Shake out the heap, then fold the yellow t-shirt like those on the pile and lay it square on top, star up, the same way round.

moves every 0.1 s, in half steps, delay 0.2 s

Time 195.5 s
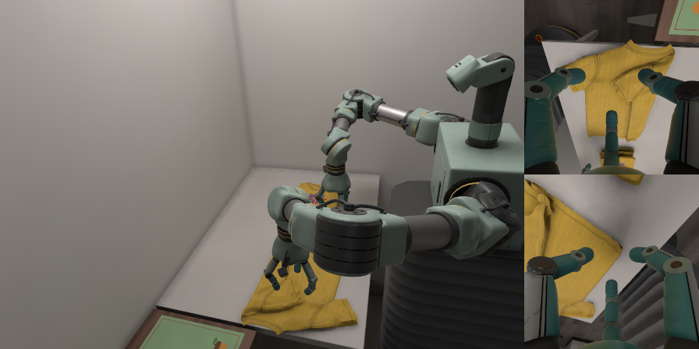C529 R550679508500600500595500468051t500466647i529517647m471517647e581607569 L508669419500600500403500476074t500545647i539478646m461478647e528586356

R502496499e497492499 Le492490506
R502496499e497494499 L504496498
hold
hold
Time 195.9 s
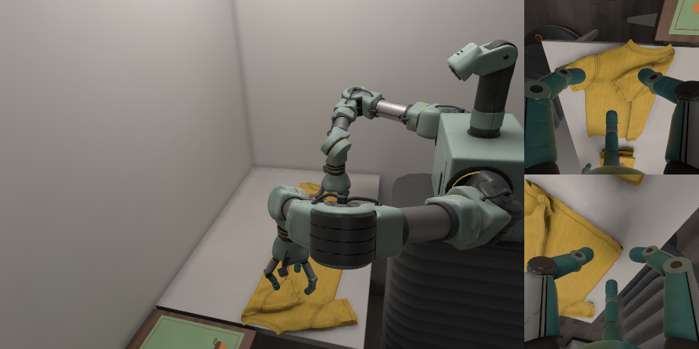C529 R550679508500600500595500468051t500466647i529517647m471517647e581605569 L508669419500600500403500476074t500545647i539478646m461478647e526583356

hold
hold
Rt500501500i499500500m501499500 L503496501500502500500t500499500i499500500m501500500
R504500498500494500500t500509500i492495500m508495500 L514500503500510500500t500491500i492504500m508504500
R505504496500488500500t500504499i495497499m505497499 L526506504500518500500t500488500i490506500m510506500
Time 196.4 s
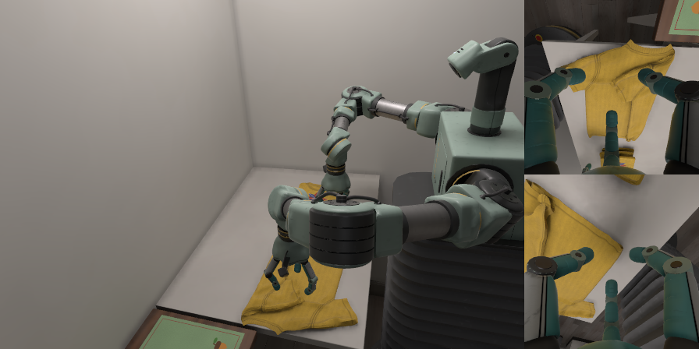C529 R550679508500600500595500468051t500466647i529517647m471517647e580604569 L508669419500600500403500476074t500545647i539478646m461478647e526583356

R508508494500482500500t500513495i483490493m518490493 L537514506500526500500t500488500i490506500m510506500e493512505
R508508492500480500500t500504500i496498500m505498500 L542516506500530500500t500488500i490506500m511506500e492524501
R508510492500478500500t500501502i499499502 L544520507500534500500t500498500i498501500m502501500e491524504
R507514491500476500500t500499503 L544522507500534500500t500491497i489506496m511506496e491524504
